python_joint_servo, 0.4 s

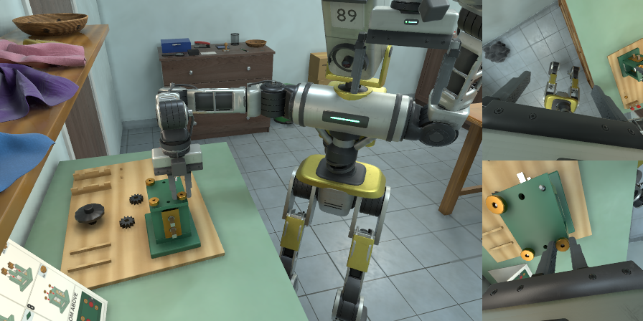R joints 88 66 -73 105 -87 105 1, 415 -328 992, 0 0 -100, -61 79 0, 24. L joints 160 4 -140 57 -17 109 -148, 392 95 1305, 0 0 -100, 0 -100 0, 110. Torso joints 372. Base. Camera 969 80 1486, -78 -35 -51, -40 91 0
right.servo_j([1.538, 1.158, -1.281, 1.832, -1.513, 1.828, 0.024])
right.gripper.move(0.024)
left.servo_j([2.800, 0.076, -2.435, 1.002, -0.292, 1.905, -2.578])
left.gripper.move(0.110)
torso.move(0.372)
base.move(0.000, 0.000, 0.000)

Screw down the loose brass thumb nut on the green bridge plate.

right.servo_j([1.525, 1.159, -1.273, 1.833, -1.520, 1.822, 0.955])
right.gripper.move(0.000)
left.servo_j([2.800, 0.078, -2.436, 1.015, -0.293, 1.896, -2.576])
torso.move(0.374)
